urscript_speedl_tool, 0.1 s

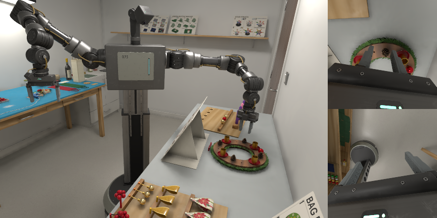R -572 331 973, 0 100 0, -99 0 -16, 110. L 511 543 1135, 0 100 0, 72 0 -69, 44. Base. Camera 645, 1 35 94, 100 -3 0

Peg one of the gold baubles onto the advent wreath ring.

speedl(in_tool([0.000, 0.000, 0.000, 0.00, 0.00, 0.00]), a=5) # right
rq_move(0) # right
speedl(in_tool([0.120, -0.200, 0.006, 0.00, 0.00, 0.00]), a=5) # left
rq_move(153) # left
set_base([0.000, 0.000, 0.00])
